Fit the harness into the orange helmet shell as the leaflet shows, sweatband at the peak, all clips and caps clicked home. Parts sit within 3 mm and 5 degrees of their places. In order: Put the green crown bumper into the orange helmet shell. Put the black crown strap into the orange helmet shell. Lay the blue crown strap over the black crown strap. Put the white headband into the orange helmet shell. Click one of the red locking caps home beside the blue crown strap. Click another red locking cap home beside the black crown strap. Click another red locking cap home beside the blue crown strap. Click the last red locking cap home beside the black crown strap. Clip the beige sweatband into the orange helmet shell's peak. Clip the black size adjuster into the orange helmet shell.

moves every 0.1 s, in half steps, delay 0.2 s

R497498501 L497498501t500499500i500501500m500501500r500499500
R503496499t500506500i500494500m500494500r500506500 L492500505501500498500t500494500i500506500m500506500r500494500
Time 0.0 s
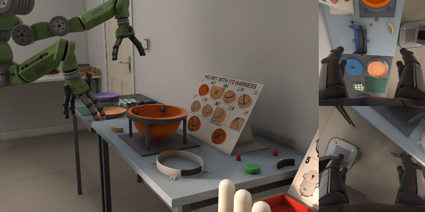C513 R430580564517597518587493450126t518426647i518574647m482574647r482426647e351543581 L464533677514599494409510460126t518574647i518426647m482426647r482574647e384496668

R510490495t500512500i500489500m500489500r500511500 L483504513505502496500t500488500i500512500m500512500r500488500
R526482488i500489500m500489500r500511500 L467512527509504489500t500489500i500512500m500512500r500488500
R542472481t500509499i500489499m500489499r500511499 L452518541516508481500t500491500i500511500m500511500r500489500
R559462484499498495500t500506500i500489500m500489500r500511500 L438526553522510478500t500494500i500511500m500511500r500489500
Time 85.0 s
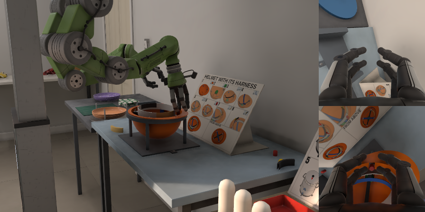C513 R525580592521598494472500404025t518481647i518522647m482520646r482481647e460535541 L500568694559564549573431502026t519521647i518479647m482479646r482521647e406554618

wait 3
Rt500506500i500495500m500495500r500505500
hold
Rt500506500i500494500m500495500r500505500
Rt500506500i500494500m500495500r500505500
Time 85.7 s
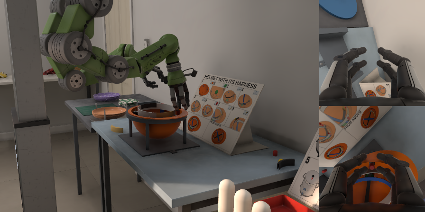C513 R525579592521598494472500404021t518482647i518518647m482519647r482482647e460534541 L500568694559564549573431502026t519521647i518479647m482479646r482521647e406554618

Rt500506500i500494500m500495500r500505500
Rt500506500i500494500m500495500r500505500
Rt500506500i500494500m500495500r500505500
Ri500494500m500495500r500505500
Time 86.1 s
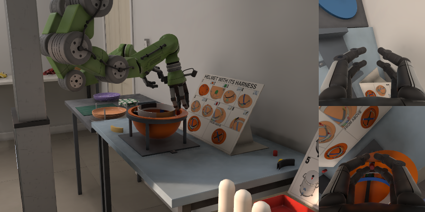C513 R525579592521598494472500404005t518490647i518511647m482513647r482488647e460534541 L500568694559564549573431502026t519521647i518479647m482479646r482521647e406554618

Rm500495500r500505500
R498502499t500503499i500496498m500498499r500502499
R498506499t500505498i500493497m500495498r500505498
R498510499r500504498
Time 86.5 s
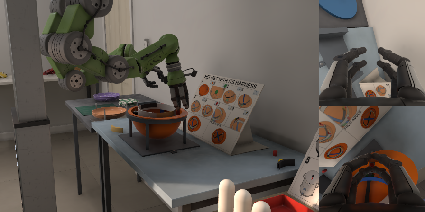C513 R525579592521598494472500404000t518494648i518507648m482508647r482493647e460534541 L500568694559564549573431502026t519521647i518479647m482479646r482521647e406554618

R497514498t500505497i500492497m500494498r500505498
R498516496m500495498
R498518496
R496522495t500505498
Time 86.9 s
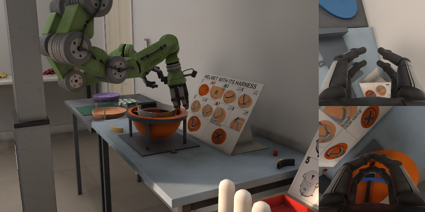C513 R525580592521598495472501404000t518495647i518507647m482507646r482494646e460535541 L500568694559564549573431502026t519521647i518479647m482479646r482521647e406554618

R500500500500500500500t500504498i500493497
Rm500495499
hold
Ri500494497
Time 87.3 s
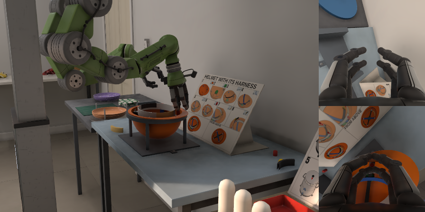C513 R525580592520598495472501404000t518494647i518506647m482507646r482494646e460535541 L500568694559564549573431502026t519521647i518479647m482479646r482521647e406554618

hold
Rt500504498
Rr500504498
R499496497t500501499i500497498m500498499r500502499 L500500496495496497500
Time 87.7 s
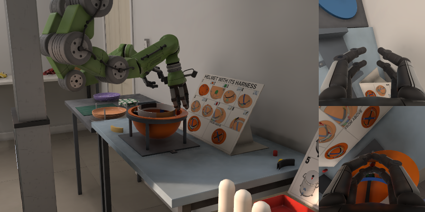C513 R525580593521598495472501404000t518494647i518506647m482507646r482494646e460535541 L500568694559564549573431502026t519521647i518479647m482479646r482521647e406554618

R502488497t500493499i500505499m500506500r500494500 L501502494487490495500
R516478493500504496500t500486500i500514500m500513501r500487501 L504506486473478491500
R533468487504510489500t500485500i500515501m500514501r500485501 L508510479459466487500
R561466480511516481500i500512501 L511516474446454481500
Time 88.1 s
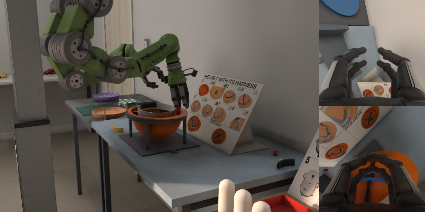C513 R526579592521598495472501404001t518491646i518508646m482509646r482492646e460534541 L500568693559565548571430509026t519521647i518479647m482479646r482521647e406554618

R586468470515522474500t500496500m500505500r500495500 L513518471438442479500
R603470461519526469500i500502500 L513520466434436481500
R609472451522526467500 L516518465433432483500
R605474442525526466500t500501500i500499500 L515518467435430484500
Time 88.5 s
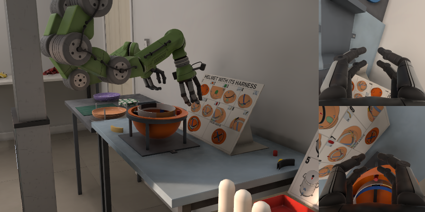C513 R540572588534594499461513409027t518478647i518522647m482521647r482479647e462535541 L502572688553575540549435558026t519521647i518479647m482479646r482521647e410554621

R597474432525526466500 L513520466437428488500
R586472419527526467500t500501500m500499500 L513520466440426492500
R573470406530524466500t500501500 L512518468442424496500
R555472400528522468500 L514518469444422497500
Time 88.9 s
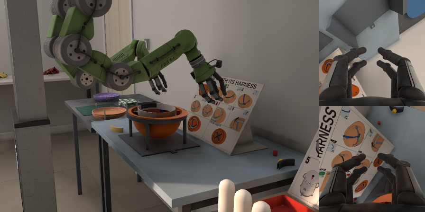C513 R562567576554584506451537421026t518479647i518521647m482521647r482479647e464540538 L505577681544586527504468595026t519521647i518479647m482479646r482521647e417553625

R543474402527520470500 L514520469446418500500
R528478419521516477500 L515522467450418502500
R515486444515510483500 L515522467450418505500
R507492469508506491500 L514520469453416509500
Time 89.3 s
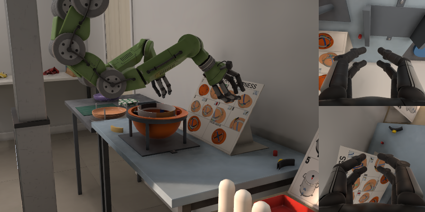C513 R574561557571569512451562439025t518480647i518521647m482520647r482479647e460545532 L508582674533593514450505586026t519521647i518479647m482479646r482521647e424551629

L513520471456416511500
L514520469460416516500
L511524469462418517500
L511532469465420519500
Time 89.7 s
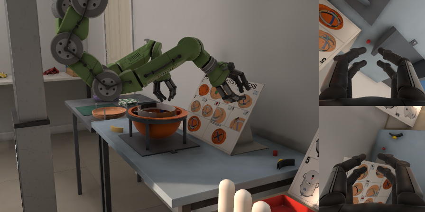C513 R576559551575565513452567444025t518480646i518521647m482520647r482479647e458546530 L511586667523597500410521539026t519521647i518479647m482479646r482521647e432550632

L510544471470426519500
L513556478477436519500
L517566487481448516500
L525562497487464511500
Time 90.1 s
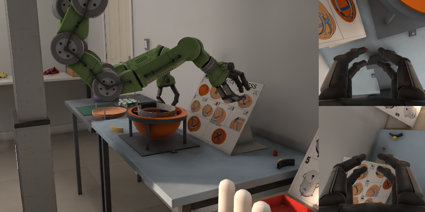C513 R576559552575565513452567443025t518480646i518521647m482520647r482479647e457546530 L514594661513598487402510482026t519521647i518479647m482479646r482521647e438549634

L534548506491478507500
L537532513498490503500
L533522515500496500500
L522516511
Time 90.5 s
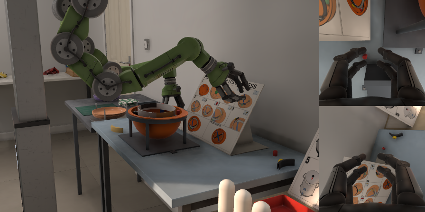C513 R576559552575565513452567443025t518480646i518521647m482520647r482479647e457546530 L520606660508598480409499459026t519521647i518479647m482479646r482521647e445548637

L509512505
L502508501
hold
hold
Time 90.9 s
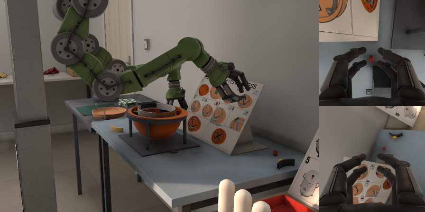C513 R576560552575565513452567443025t518480646i518521647m482520647r482479647e457546530 L524610662508598481409499458026t519521647i518479647m482479646r482521647e450545640

hold
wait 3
L498504499
L498510499
L498518499501500498500
